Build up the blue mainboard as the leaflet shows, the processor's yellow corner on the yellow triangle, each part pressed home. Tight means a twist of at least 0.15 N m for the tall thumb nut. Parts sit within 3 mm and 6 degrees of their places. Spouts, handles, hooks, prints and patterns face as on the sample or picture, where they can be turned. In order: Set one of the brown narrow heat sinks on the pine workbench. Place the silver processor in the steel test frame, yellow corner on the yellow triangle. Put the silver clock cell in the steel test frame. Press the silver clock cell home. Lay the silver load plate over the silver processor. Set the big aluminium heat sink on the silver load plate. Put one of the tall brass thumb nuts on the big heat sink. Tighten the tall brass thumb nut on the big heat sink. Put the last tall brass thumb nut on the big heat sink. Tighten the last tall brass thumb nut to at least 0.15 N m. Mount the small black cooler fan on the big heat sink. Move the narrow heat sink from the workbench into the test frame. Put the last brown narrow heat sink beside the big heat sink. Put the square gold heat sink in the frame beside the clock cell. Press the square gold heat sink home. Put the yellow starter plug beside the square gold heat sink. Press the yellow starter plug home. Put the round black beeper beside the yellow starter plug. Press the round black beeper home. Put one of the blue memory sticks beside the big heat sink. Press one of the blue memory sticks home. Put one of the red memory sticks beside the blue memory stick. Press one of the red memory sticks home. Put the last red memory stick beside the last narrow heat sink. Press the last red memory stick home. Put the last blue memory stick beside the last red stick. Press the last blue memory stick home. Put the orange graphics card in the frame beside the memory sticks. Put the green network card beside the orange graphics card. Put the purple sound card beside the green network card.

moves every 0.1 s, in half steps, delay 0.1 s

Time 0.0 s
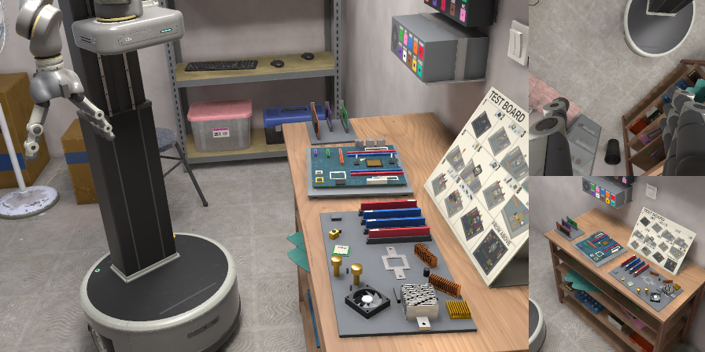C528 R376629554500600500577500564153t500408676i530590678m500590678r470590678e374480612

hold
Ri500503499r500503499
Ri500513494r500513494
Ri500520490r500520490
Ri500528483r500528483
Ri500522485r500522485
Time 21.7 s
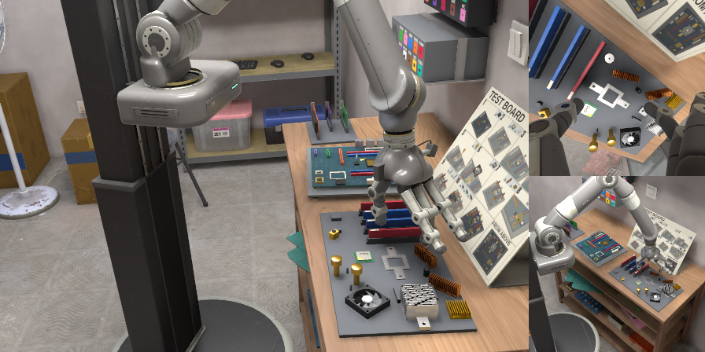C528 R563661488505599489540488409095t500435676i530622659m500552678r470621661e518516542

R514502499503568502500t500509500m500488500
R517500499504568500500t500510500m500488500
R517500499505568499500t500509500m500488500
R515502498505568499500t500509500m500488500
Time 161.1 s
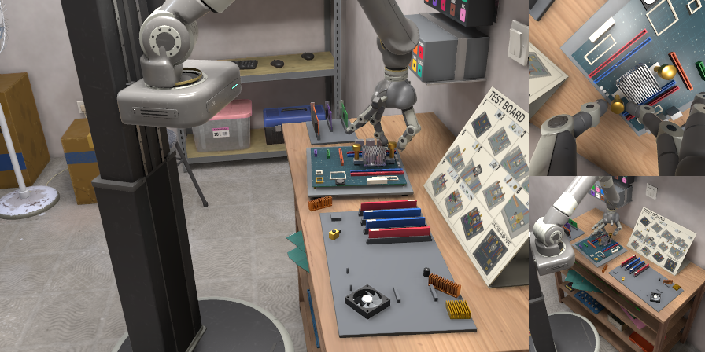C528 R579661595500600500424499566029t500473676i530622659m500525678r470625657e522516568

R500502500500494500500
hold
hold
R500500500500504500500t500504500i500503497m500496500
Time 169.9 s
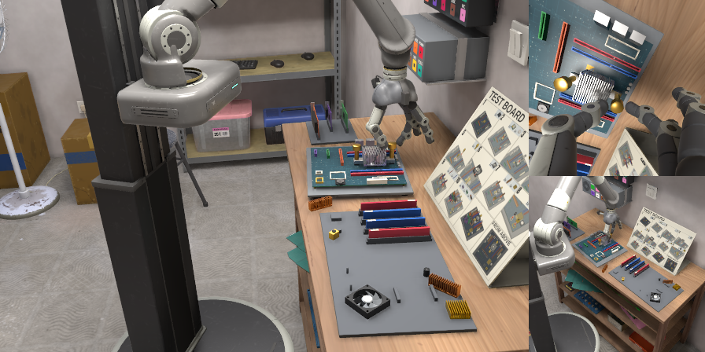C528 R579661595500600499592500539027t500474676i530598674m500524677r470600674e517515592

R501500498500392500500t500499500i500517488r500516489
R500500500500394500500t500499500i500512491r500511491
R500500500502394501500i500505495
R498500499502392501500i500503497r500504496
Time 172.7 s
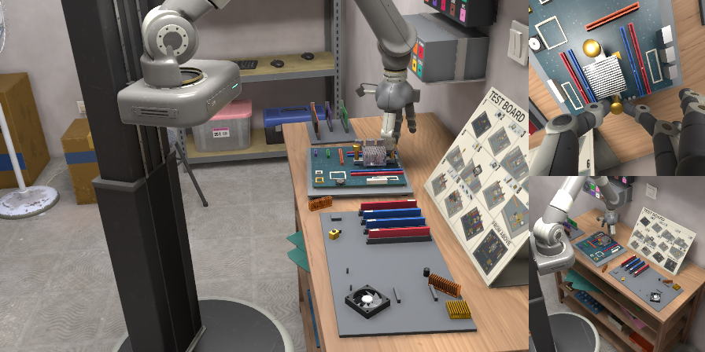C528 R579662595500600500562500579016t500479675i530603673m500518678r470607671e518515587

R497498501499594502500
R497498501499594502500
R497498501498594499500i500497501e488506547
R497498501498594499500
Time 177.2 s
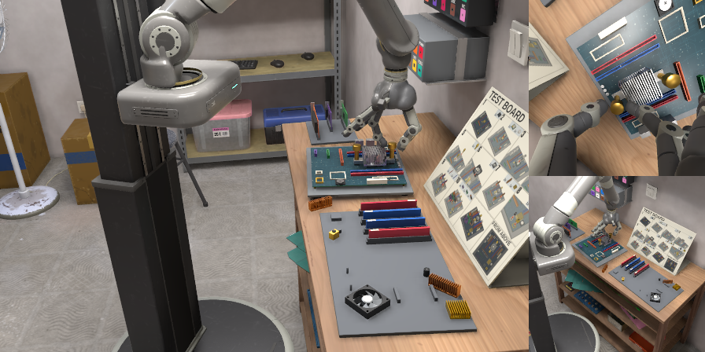C528 R579662595499600500419499559026t500474676i530625657m500524678r470621661e522517568

R500498500500524500500t500502500i500501500m500499499r500504496
R500500500500552500500t500505498i500499501m500489496r500504497
R501500498500580500500t500515495i500496504m500477491r500501499
R500498500500592500500t500522490i500492507m500465483r500496503
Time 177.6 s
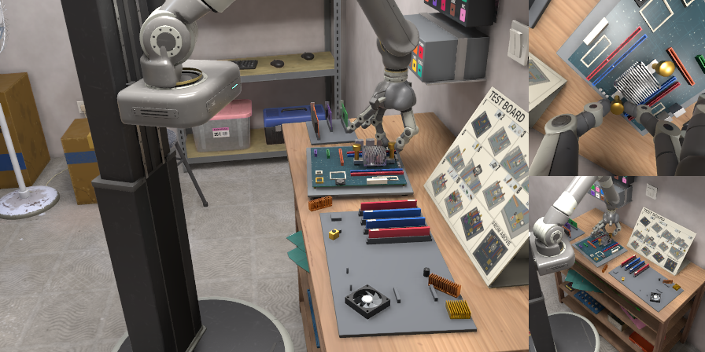C528 R579662595499600500441499580019t500478676i530624658m500520678r470621660e522516570

R501498498498596499500t500522490i500490508m500465483r500492506
R501498498498596499500t500522490i500491507r500492506e491494546
R501498498500594500500i500492506r500492506
R501498498500594500500i500494504r500492505
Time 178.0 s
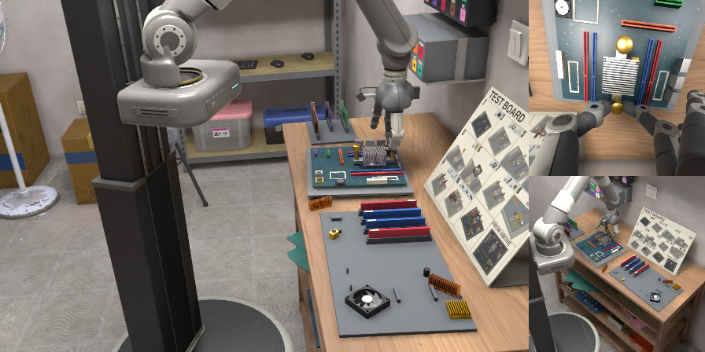C528 R579662595500600500511500599016t500479675i530613666m500519678r470614666e520515578

R501498498498594499500i500495503r500492505
R501498498497594501500r500492505
R501498498499594502500i500495503r500492505
R502498497500594500500i500494503r500493504
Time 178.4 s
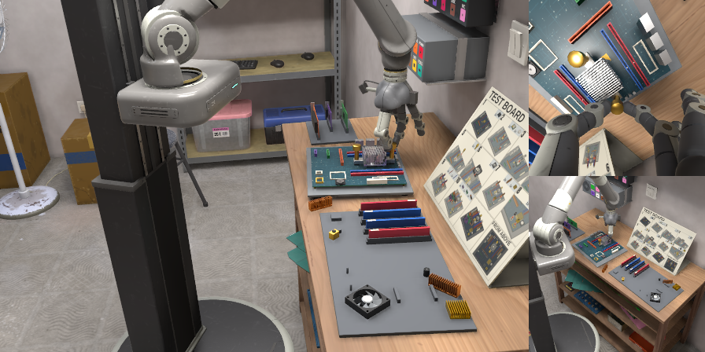C528 R579662595499600500575500566016t500479675i530607670m500519678r470605672e518515586

R500498496498594499500e488506547
R499498497497594501500i500496502
R499498497499594502500i500495502r500498501
R500498496500594500500
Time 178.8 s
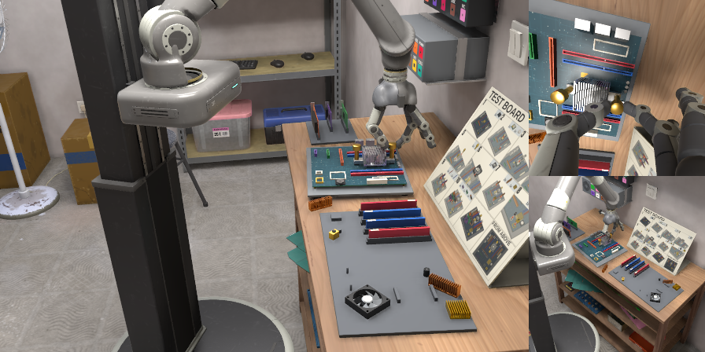C528 R579662595500600500599500490016t500479675i530600674m500519678r470599675e516517598

R500498496500590500500i500495502
R499498497499568502500
R499498497499544502500
R498498496500522500500
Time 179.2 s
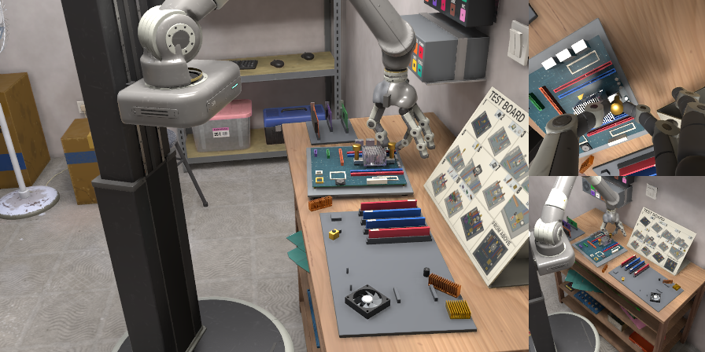C528 R579662595500600500582500443016t500479675i530596676m500518678r470598675e514518603

hold
R498498499
hold
Rt500517493i500499501m500474489
R499498497499496502500t500506498i500499500m500491497
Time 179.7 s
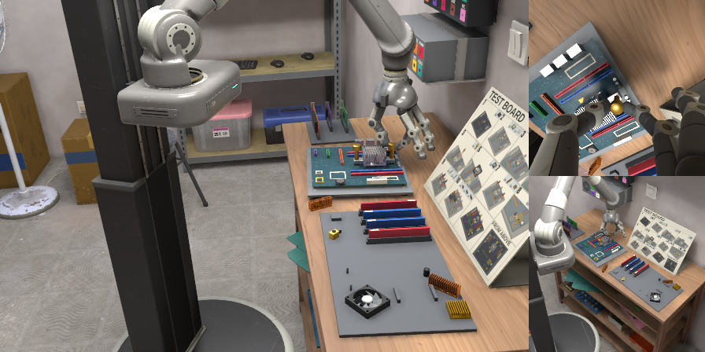C528 R579662595500600500578500438016t500479675i530596676m500518678r470598675e514519604

R499496497499492502500t500499500i500500499m500501500
R498494499500488500500t500498500i500501500m500502500
R498492499500478500500t500497500i500501500m500503500
R498494499502444501500t500497500m500504500
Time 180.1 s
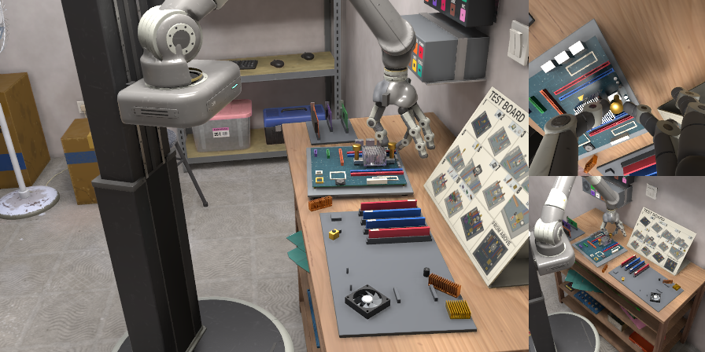C528 R579661595500600500583500444021t500476676i530596675m500521678r470598675e514518604

R499498502502410501500t500496500i500513493m500505500r500513492
R500500500500394500500t500497500i500519489r500520488e510490464
R499500502500392500500i500522486r500520487
R498500503500392500500i500516489r500514489
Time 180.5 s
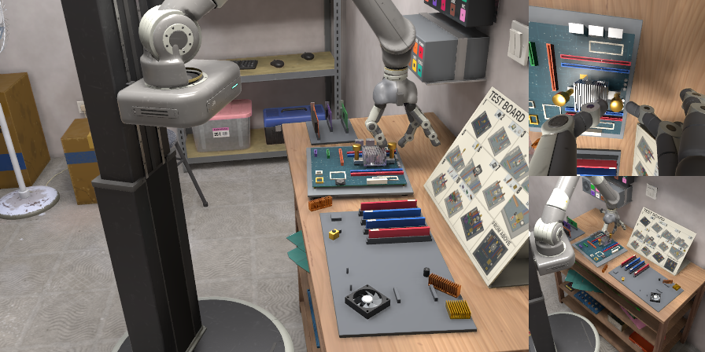C528 R579660595500600500600500509029t500473676i530610668m500525678r470612667e515516597

R500500500500392500500i500510492r500508493
R499500497501394503500i500506495r500506495
R500500500502394501500
R500500500500394500500i500502498
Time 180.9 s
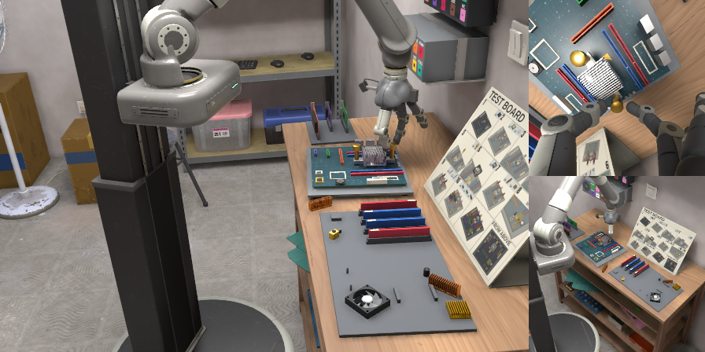C528 R579661595499600500559501580030t500472676i530623658m500526678r470624658e518515587

R500500500500394500500
R500500500502394501500e507502462
R499500497502394501500
R499500497500394500500
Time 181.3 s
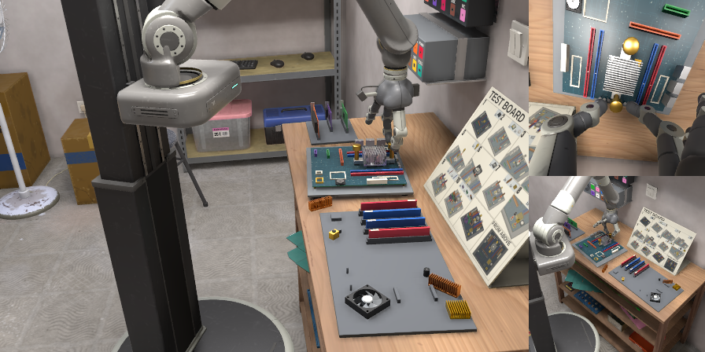C528 R579661595499600500480500598030t500472676i530624657m500526678r470625657e520515578

R501500498500398500500
R500504500502420501500
R500506500502448501500
R500504500500474500500
